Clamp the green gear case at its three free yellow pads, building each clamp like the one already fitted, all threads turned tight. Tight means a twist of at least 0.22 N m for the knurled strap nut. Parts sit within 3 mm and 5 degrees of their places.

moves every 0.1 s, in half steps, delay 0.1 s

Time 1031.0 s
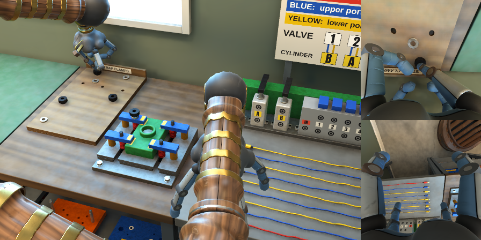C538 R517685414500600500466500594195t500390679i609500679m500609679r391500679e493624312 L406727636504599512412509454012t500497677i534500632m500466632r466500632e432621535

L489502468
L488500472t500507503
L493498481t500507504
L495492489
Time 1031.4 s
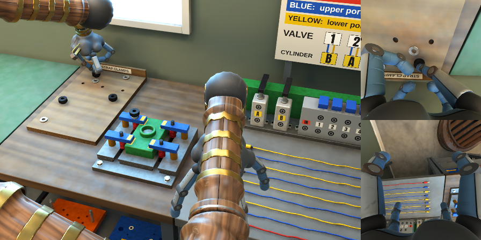C538 R517685414500600500466500594195t500390679i609500679m500609679r391500679e493624312 L405728631504599512412509454011t500496676i534500632m500466632r466500632e435621531

L497484495
L497474497t500505503e506486500
L499466498t500499500e509480502
L499470496t500498499e508484500
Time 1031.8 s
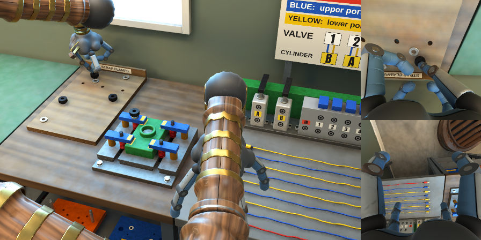C538 R517685414500600500466500594195t500390679i609500679m500609679r391500679e493624312 L404725630504599512412509454017t500503680i534500632m500466632r466500632e437620530

L499480496t500497498
L499488498
hold
hold
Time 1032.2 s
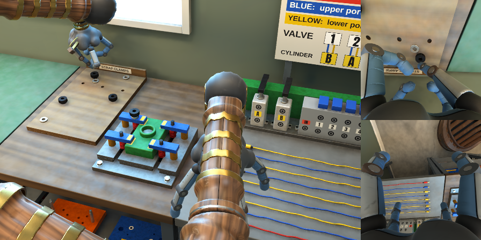C538 R517685414500600500466500594195t500390679i609500679m500609679r391500679e493624312 L404721630504599511412509454015t500500679i534500632m500466632r466500632e438617530

hold
L505488497
L519478495
L552478492500502500500
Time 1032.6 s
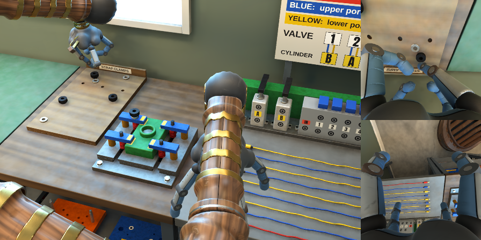C538 R517685414500600500466500594195t500390679i609500679m500609679r391500679e493624312 L405719630504599511412509454015t500500678i534500632m500466632r466500632e438617530

L580484491e522490475
L598494488500502500500e523492471
L603502489e518498475
L591510490500502500500e512504476
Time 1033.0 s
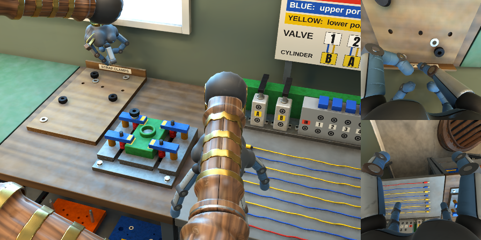C538 R517685414500600500466500594195t500390679i609500679m500609679r391500679e493624312 L423717628504599511411509455015t500500678i534500632m500466632r466500632e443614525

L574512491e507508486
L548514493502502499500e502510493
L524512496
L507508496
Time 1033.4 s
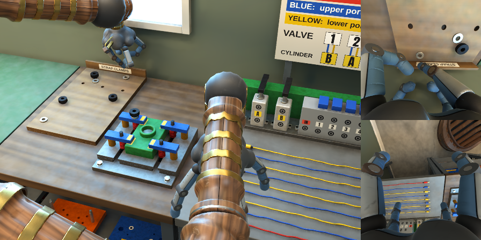C538 R517685414500600500466500594195t500390679i609500679m500609679r391500679e493624312 L438721628503599512411508456015t500500678i534500632m500466632r466500632e445615521

L501500498499500498500
hold
hold
L495508495
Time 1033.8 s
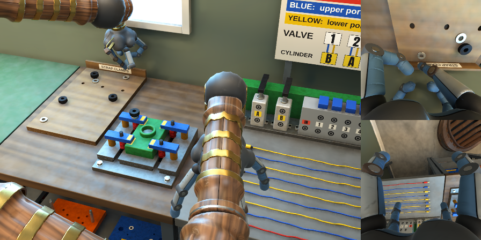C538 R517685414500600500466500594195t500390679i609500679m500609679r391500679e493624312 L439721627504599511411509456015t500500678i534500632m500466632r466500632e445616521

L492518494
L494526493
L497528497
L498528499
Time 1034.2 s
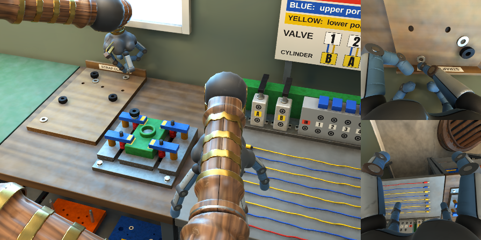C538 R517685414500600500466500594195t500390679i609500679m500609679r391500679e493624312 L438726627504599511411509456015t500500678i534500632m500466632r466500632e444618521

L498524499
L499518496
L499510496
L497506490
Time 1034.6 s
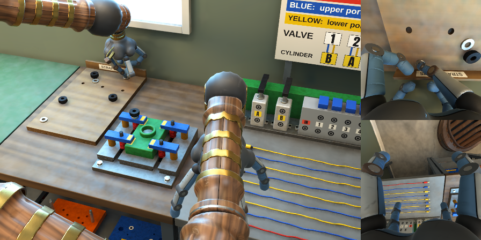C538 R517685414500600500466500594195t500390679i609500679m500609679r391500679e493624312 L438731627504599512411509456012t500498677i534500632m500466632r466500632e442622522

L493504483e506498492
L491502473
L487500468t500504502
L484498465t500504503
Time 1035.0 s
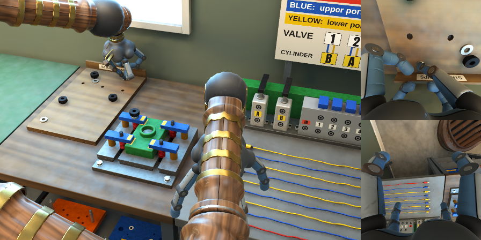C538 R517685414500600500466500594195t500390679i609500679m500609679r391500679e493624312 L436731623504599512411509456012t500497677i534500632m500466632r466500632e444621520

L484498465
L487500466t500504502
L487500468t500504502
L489500476
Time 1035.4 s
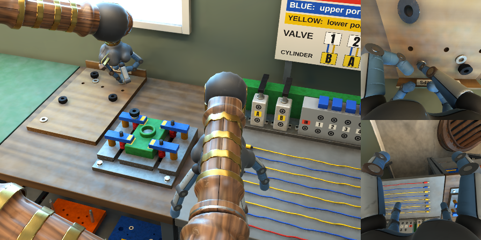C538 R517685413500600500466500594195t500390679i609500679m500609679r391500679e493624312 L434731616505599512411509456014t500499678i534500632m500466632r466500632e447622513

L492498484
L495492491e504492499
L499484496
L498472499
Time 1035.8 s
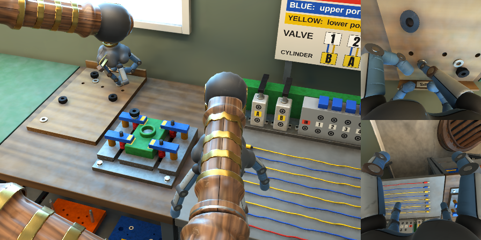C538 R517685414500600500466500594195t500390679i609500679m500609679r391500679e493624312 L433730613505599512411509456017t500502680i534500632m500466632r466500632e449621511

L498466499t500498499
L499470498
L499480498
Lt500499499
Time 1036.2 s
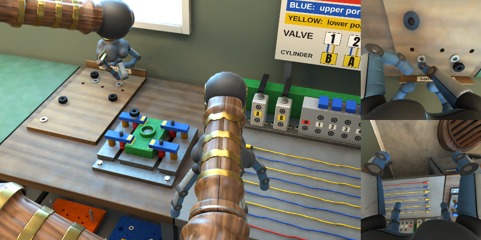C538 R517685413500600500466500594195t500390679i609500679m500609679r391500679e493624312 L433725613504599512411509456016t500501680i534500632m500466632r466500632e451618510

hold
hold
L498498499
L498496499
L497486497
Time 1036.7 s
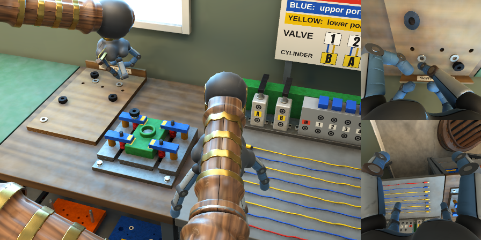C538 R517685414500600500466500594195t500390679i609500679m500609679r391500679e493624312 L433724613504599511411509456015t500500679i534500632m500466632r466500632e451618510

L497474495
L494458487496500501500e510476497
L489446476491500505500e512466499
L486452462487500506500e513470494
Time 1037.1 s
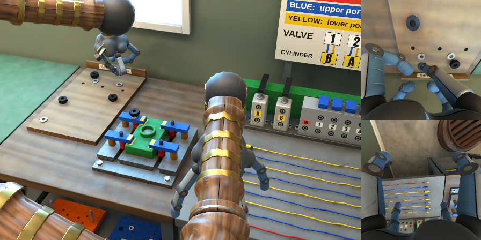C538 R517685414500600500466500594195t500390679i609500679m500609679r391500679e493624312 L432718612504599510411508456015t500500679i534500632m500466632r466500632e452615509

L482470455485500506500
L486484464489500505500
L490494478492500502500
L493498487
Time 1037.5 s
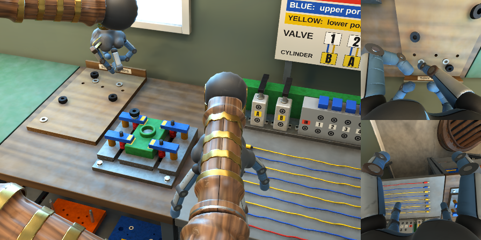C538 R517685413500600500466500594195t500390679i609500679m500609679r391500679e493624312 L430712604500600501410501455015t500500679i534500632m500466632r466500632e455610507

hold
hold
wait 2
Lt500505503i502500506m500499505r498500506
Lt500532511i520500530m500488525r480500529
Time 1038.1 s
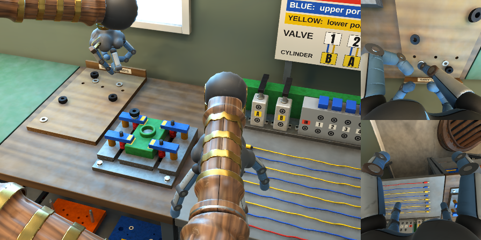C538 R517685414500600500466500594195t500390679i609500679m500609679r391500679e493624312 L429712603500600500410500455015t500500679i534500632m500466632r466500632e455610507

Lt500571511i563500543m500460544r437500543
Lt500584501i592500525m500441539r407500524
Lt500573488i584500496m500444519r414500495
Lt500541488i547500484r451500482
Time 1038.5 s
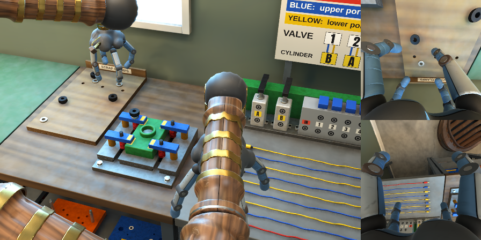C538 R517685414500600500466500594195t500390679i609500679m500609679r391500679e493624312 L429712603500600500410500455121t500568691i594500677m500428677r405500677e455610507

Lt500518493i518500489m500482498r481500487
Li509500493r493500494
Lt500503499
L500500500500498500500t500494500m500502500
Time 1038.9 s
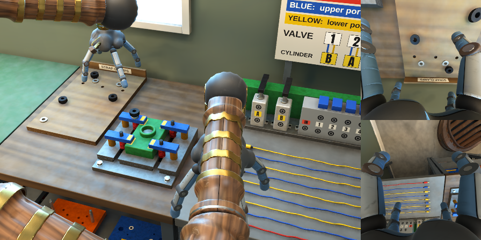C538 R517685414500600500466500594195t500390679i609500679m500609679r391500679e493624312 L429712603500600500410500455196t500609679i643500660m500392679r356500659e455610507

L502508506500486500500t500485500m500509500
L503518510500470500500t500487500m500511500
L504524515500454500500t500492499m500511499e489504520
L505526517500444500500t500495500m500511500e488502524
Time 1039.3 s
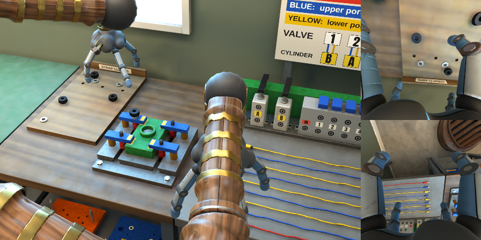C538 R517685413500600500466500594195t500390679i609500679m500609679r391500679e493624312 L430714604500600500416500445177t500597679i646500658m500400679r354500657e454611508

L505526517500440500500t500496500m500511500e487504522
L504524515502438499500t500495500m500512500e487508522
L506522515502438499500t500493500m500511500e487508520
L504524515502438499500t500492500m500511500e485510523
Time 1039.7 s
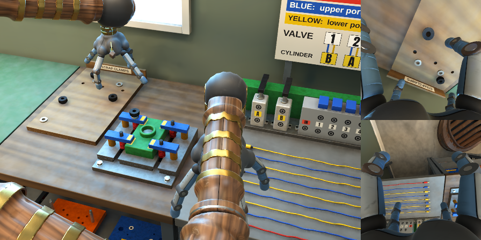C538 R517685414500600500466500594195t500390679i609500679m500609679r391500679e493624312 L431720608500600500449500414157t500591679i646500658m500414679r354500657e451611513

L504526515500440500500t500492500m500512500e483512523
L505526517502442499500t500493500m500512500e483512523
L504522515501456498500t500493500m500512500
L505514509501472498500t500492500m500512500
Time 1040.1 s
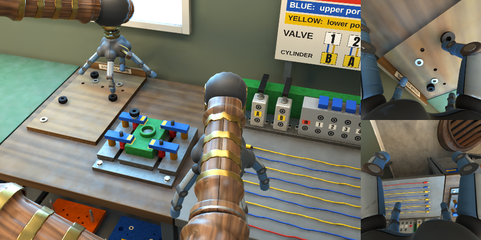C538 R517685414500600500466500594195t500390679i609500679m500609679r391500679e493624312 L432726612499600500493500400133t500580679i646500658m500428679r354500657e448613518

L499506504500486500500t500492500m500512500
L499500498t500491500m500512500
Lt500489500m500512500
Lt500488500m500513499
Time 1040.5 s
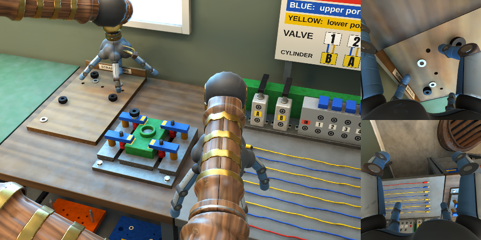C538 R517685414500600500466500594195t500390679i609500679m500609679r391500679e493624312 L433729614500600500506500400108t500570679i646500658m500443679r354500657e446614520

Lt500488500m500513494
Lt500488500m500512489
Lt500488500m500511486
Lt500488495m500511490
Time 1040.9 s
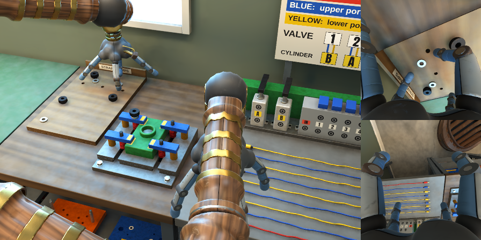C538 R517685414500600500466500594195t500390679i609500679m500609679r391500679e493624312 L433729614500600500506500400076t500555679i646500658m500460673r354500657e446614520

Lt500488490m500504495
Lt500489488m500504498
Lt500488489m500503499
Lt500491496m500504498r501500501
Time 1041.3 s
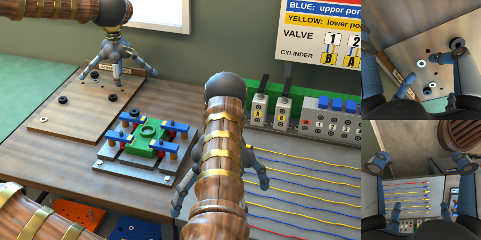C538 R517685414500600500466500594195t500390679i609500679m500609679r391500679e493624312 L433729614500600500506500400051t500538669i646500658m500468663r354500657e446614520

Lt500495500i497500503m500512493r505500505
Lt500504502i500501500m500501501r500499500
Lt500502498i501500499r499500499
Lt500499497
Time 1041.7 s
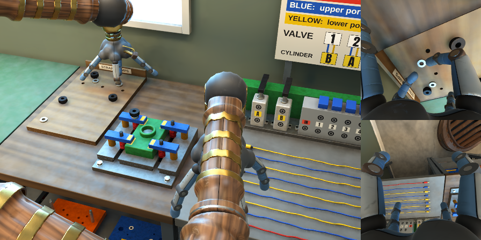C538 R517685414500600500466500594195t500390679i609500679m500609679r391500679e493624312 L433729614500600500506500400035t500531666i645500659m500476659r356500660e446614520

Lt500497498
Lt500497499m500499500
hold
hold
L496502499
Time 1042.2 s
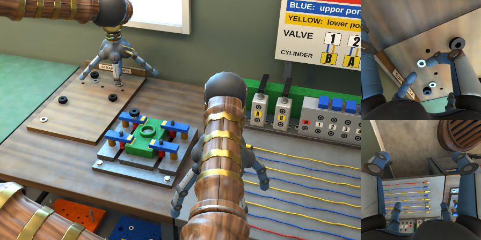C538 R517685414500600500466500594195t500390679i609500679m500609679r391500679e493624312 L433729614500600500506500400038t500529663i646500657m500472663r354500658e446614520

L493512498502500499500
L493520498
L495526497
L498524499
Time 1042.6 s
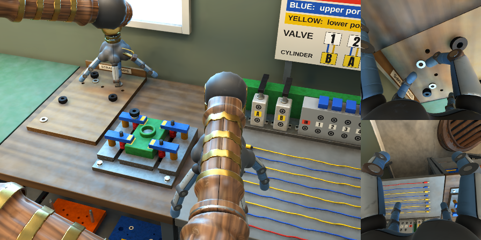C538 R517685414500600500466500594195t500390679i609500679m500609679r391500679e493624312 L432732614500600500506500400038t500529663i646500657m500472663r354500658e446616520

L499518498
L498508499
hold
hold
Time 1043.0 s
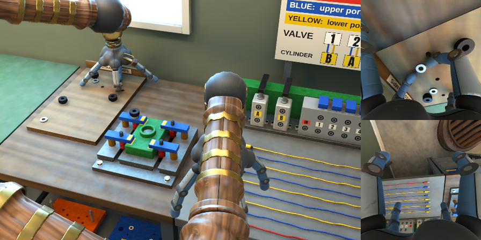C538 R517685414500600500466500594195t500390679i609500679m500609679r391500679e493624312 L432736614500600500506500400038t500529663i646500657m500472663r354500658e444619520

Lm500501500
Lt500495500m500505500
L499498498
Lt500495500m500505500
Lt500495500m500505500
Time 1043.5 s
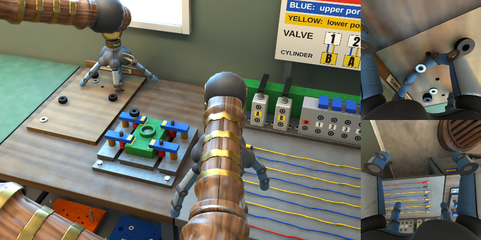C538 R517685414500600500466500594195t500390679i609500679m500609679r391500679e493624312 L432736614500600500506500400031t500525663i646500657m500475663r354500658e444619520

Lt500495500m500505500
Lt500495500m500505500
Lt500499499i499500501m500502498
Lt500498498i496500503m500505496r505500504
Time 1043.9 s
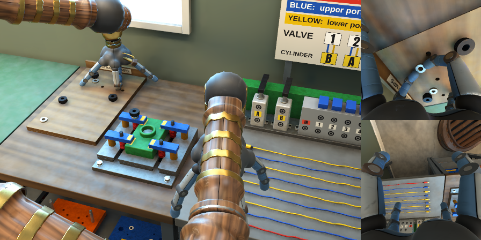C538 R517685414500600500466500594195t500390679i609500679m500609679r391500679e493624312 L432736614500600501506501400022t500520664i646500657m500479664r354500658e444619520

L499492498t500498497i493500506m500506495r508500506
L499478496t500497498i492500506m500505497r508500506e506486500
L505456486i492500506r508500506e520472489
L515436471500502500500i492500506r508500506e533462468
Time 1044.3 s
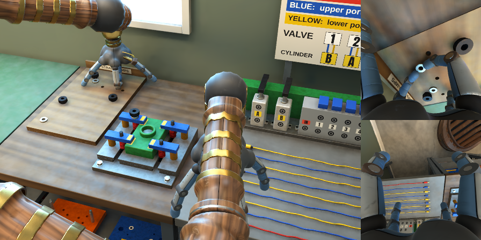C538 R517685414500600500466500594195t500390679i609500679m500609679r391500679e493624312 L432734614500600500506500400021t500521663i640500663m500480662r361500663e445618520

L530434449500508500500i492500505r508500505e542462449
L541446429500512500500i492500505r508500505e546470430
L548464417500516500500i492500505r508500505e543480420
L551478412499520502500i492500505r506500504e538486416
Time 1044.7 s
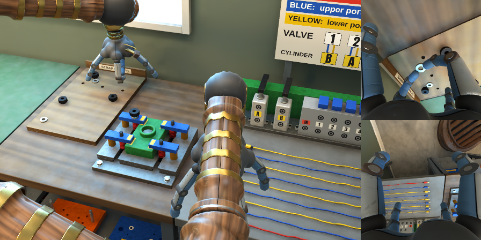C538 R517685414500600500466500594195t500390679i609500679m500609679r391500679e493624312 L438722604501600501501501400021t500521663i630500670m500480662r371500670e454609509

L551486412499522502500r506500503e531490415
L553488411498524501500e527490414
L553488411498524501500e522490413
L551488412498524501500e519488414
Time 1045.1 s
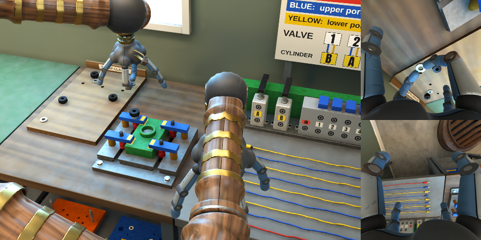C538 R517685413500600500466500594195t500390679i609500679m500609679r391500679e493624312 L450718585500600501484501401021t500521663i622500674m500480662r379500674e462605489

L551486412498526501500e514490420
L552486414498526501500e510490421
L554488413500526500500e507488417
L552488414500526500500e504488420
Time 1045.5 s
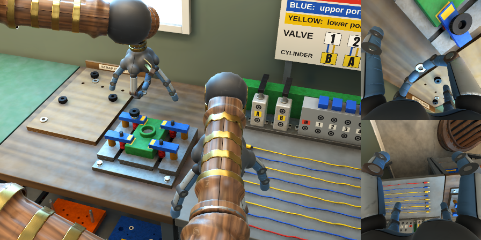C538 R517685413500600500466500594195t500390679i609500679m500609679r391500679e493624312 L462715566500600501465501406021t500521663i622500674m500480662r379500674e466602470

L551488412498524501500e500488421
L552486414498522501500e496488424
L552488414498522499500e494490429
L550490416498520499500e491492434
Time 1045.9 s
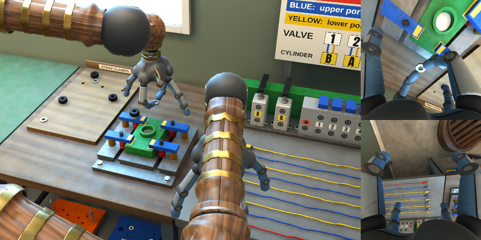C538 R517685413500600500466500594195t500390679i609500679m500609679r391500679e493624312 L474713546500600501449501414021t500521663i622500674m500480662r379500674e466599451

L546492424500516500500e490490440
L539498436500514500500
L527504454498510501500
L516508473
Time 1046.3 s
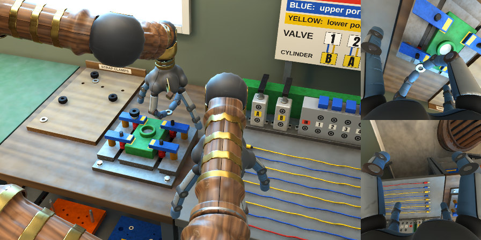C538 R517685413500600500466500594195t500390679i609500679m500609679r391500679e493624312 L485711529500600501438501422021t500521663i622500674m500480662r379500674e464597436

L505508488
hold
Lt500496497i499500500m500504498
hold
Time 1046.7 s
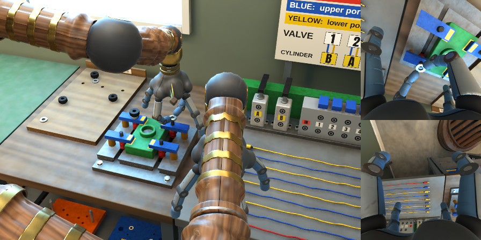C538 R517685413500600500466500594195t500390679i609500679m500609679r391500679e493624312 L488713526500600500436500423021t500521663i622500674m500480662r379500674e463598434

hold
hold
hold
L497502505
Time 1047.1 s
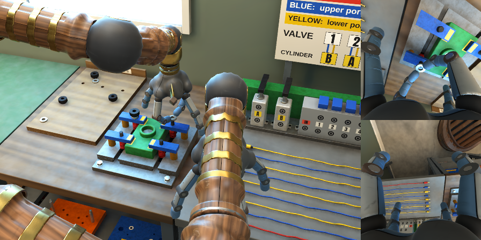C538 R517685413500600500466500594195t500390679i609500679m500609679r391500679e493624312 L487713525500600500436500423021t500520662i621500674m500480663r379500674e463598434

hold
hold
L496498501
hold
hold
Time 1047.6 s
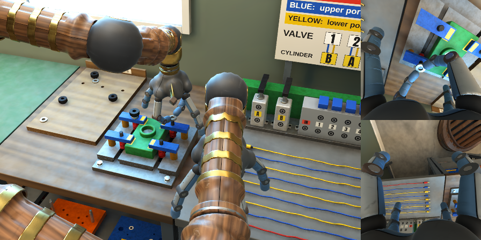C538 R517685413500600500466500594195t500390679i609500679m500609679r391500679e493624312 L487713526500600500436500423021t500520662i621500674m500479663r379500674e463598435

L496504501502500501500
L496510499505500503500
L496512499505500503500
L498512501503500503500
